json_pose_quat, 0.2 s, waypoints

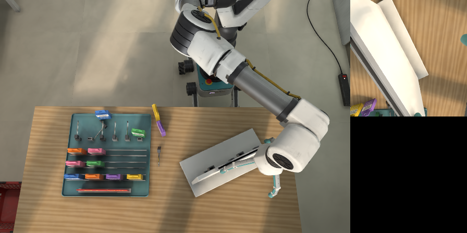R 712 -85 303, 2 0 -100, 79 -61 1, 175, tips 0 -96 199, 83 48 200, -76 64 199. Base. Camera 779 -342 1139, -30 3 -95, 10 99 0
{"arm": {"position": [0.712, -0.085, 0.303], "rotation": [0.003, 0.897, 0.442, 0.007], "gripper": 0.175, "thumb": [0.000, -0.096, 0.199], "index": [0.083, 0.048, 0.200], "middle": [-0.076, 0.064, 0.199]}, "base": [0.000, 0.000, 0.000]}

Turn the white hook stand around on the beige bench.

{"arm": {"position": [0.712, -0.092, 0.307], "rotation": [0.005, 0.941, 0.338, 0.000], "thumb": [0.000, -0.083, 0.203], "middle": [-0.120, 0.040, 0.184]}}
